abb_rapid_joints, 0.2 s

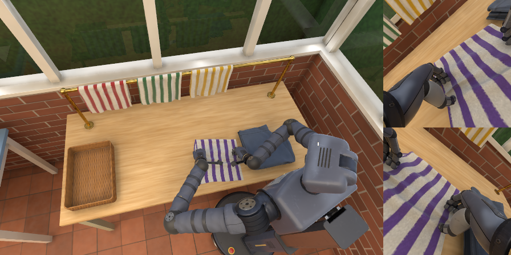R joints 53 21 -102 119 12 -104 121, 375 -32 16, 6 6 -100, 94 -34 4, 41, tips 15 16 124, 21 72 125, 4 72 125, -13 72 122, -28 76 109. L joints 39 53 -72 113 31 -46 44, 469 152 16, 0 -8 -100, -89 45 -3, 40, tips 15 -16 124, 21 -71 126, 4 -71 125, -13 -72 121, -28 -74 109. Torso joints 732. Base. Camera 99 494 1273, 41 -28 -87, -51 -86 3
T_ROB_R: MoveAbsJ [52.8,20.9,-102.5,118.8,11.9,-104.4,121.4], vmax, fine, tool0;
T_ROB_R: g_MoveTo 40.6;
T_ROB_R: Set_thumb [14.9,16.3,124.1];
T_ROB_R: Set_index [21.0,71.7,125.4];
T_ROB_R: Set_middle [3.9,72.1,125.3];
T_ROB_R: Set_ring [-12.6,71.8,121.7];
T_ROB_R: Set_little [-27.7,75.9,109.4];
T_ROB_L: MoveAbsJ [39.3,53.0,-71.6,112.9,31.3,-46.3,43.7], vmax, fine, tool0;
T_ROB_L: g_MoveTo 40.0;
T_ROB_L: Set_thumb [14.7,-16.3,124.4];
T_ROB_L: Set_index [20.6,-71.1,125.8];
T_ROB_L: Set_middle [3.9,-71.5,125.1];
T_ROB_L: Set_ring [-12.6,-71.8,121.4];
T_ROB_L: Set_little [-27.5,-73.8,109.2];
Set_torso [732.0];
Set_base [0.0,0.0,0.0];

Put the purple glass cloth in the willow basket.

T_ROB_R: MoveAbsJ [53.4,21.1,-102.9,118.3,12.2,-103.8,121.5], vmax, fine, tool0;
T_ROB_R: g_MoveTo 31.9;
T_ROB_R: Set_thumb [14.9,21.3,124.1];
T_ROB_R: Set_index [21.0,66.7,125.4];
T_ROB_R: Set_middle [3.9,67.1,125.3];
T_ROB_R: Set_ring [-12.6,66.8,121.7];
T_ROB_R: Set_little [-27.7,71.9,109.4];
T_ROB_L: MoveAbsJ [39.3,52.5,-71.5,112.2,31.1,-45.6,43.6], vmax, fine, tool0;
T_ROB_L: g_MoveTo 30.6;
T_ROB_L: Set_thumb [14.7,-21.3,124.4];
T_ROB_L: Set_index [20.6,-64.1,125.8];
T_ROB_L: Set_middle [3.9,-66.5,125.1];
T_ROB_L: Set_ring [-12.6,-66.8,121.3];
T_ROB_L: Set_little [-27.5,-68.8,109.2];
Set_torso [731.1];
